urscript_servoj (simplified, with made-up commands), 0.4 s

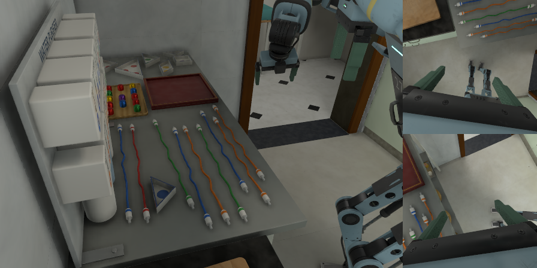R joints 137 25 -113 105 -80 98 -27, 462 -183 973, -3 -44 -90, -98 -18 12, 110. L joints 139 46 -70 113 -59 115 -103, 376 213 1188, 0 0 -100, 0 -100 0, 110. Torso joints 412. Base. Camera 574 843 1409, 11 -82 -56, -99 -15 1
right: servoj([2.3987, 0.4357, -1.9781, 1.8353, -1.3888, 1.7040, -0.4797])
right: rq_move(0)
left: servoj([2.4211, 0.8019, -1.2167, 1.9702, -1.0245, 2.0132, -1.7974])
left: rq_move(0)
set_torso([0.412])
set_base([0.000, 0.000, 0.0000])

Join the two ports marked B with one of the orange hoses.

right: servoj([2.3640, 0.4240, -2.1246, 1.8383, -1.5207, 1.6548, -0.2704])
left: servoj([2.4192, 0.8030, -1.2174, 1.9714, -1.0252, 2.0122, -1.7979])
